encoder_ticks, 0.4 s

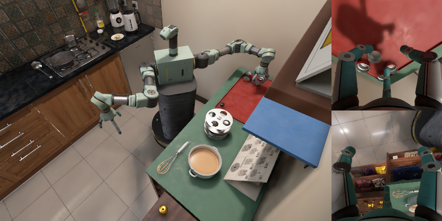R joints 98 -4 74 94 31 134 -52, 426 -484 188, 0 0 -100, 0 100 0, 142, tips 0 -82 147, 71 41 147, -71 41 147. L joints 96 115 -83 99 -136 128 -128, 171 663 103, 0 -1 -100, 41 -91 1, 70, tips 0 43 146, 37 -21 147, -37 -21 146. Torso joints 244. Base. Camera 1110 -201 1069, -63 6 -77, 17 98 -6
3158,2000,2892,3114,2405,3574,1462,142,0,-82,147,71,41,147,-71,41,147,3135,3354,1107,3175,506,3507,596,70,0,43,146,37,-21,147,-37,-21,146,244,0,0,2048

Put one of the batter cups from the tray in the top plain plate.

3155,2000,2892,3114,2408,3574,1462,142,0,-82,147,71,41,147,-71,41,147,3142,3377,1073,3060,498,3457,503,70,0,43,146,38,-21,147,-38,-21,146,246,0,0,2048
